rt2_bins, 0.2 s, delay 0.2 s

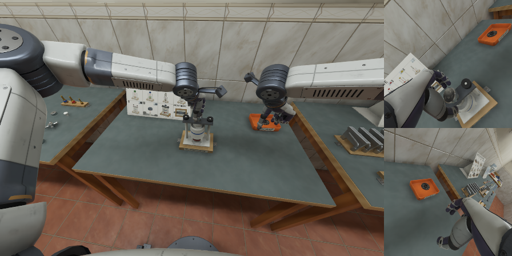R 526 -278 193, 0 0 -100, 44 -90 0, 66, tips 15 6 124, 24 87 125, 6 87 125, -10 40 66, -21 39 59. L 568 2 191, 0 0 -100, -97 25 0, 55, tips 16 -12 124, 24 -82 125, 6 -82 125, -10 -40 63, -22 -39 56. Base. Head 3 45. Camera 131 4 542, 71 4 -70, 6 -100 0

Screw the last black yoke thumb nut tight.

0 128 128 128 128 128 128 81 128 128 128 128 128 128 128 128 128 128 128 128 128 128 128 128 128 142 128 128 128 112 128 128 128 128 128 128 128 128 128 128 128 129 127 128 129 128 128 128 128 128
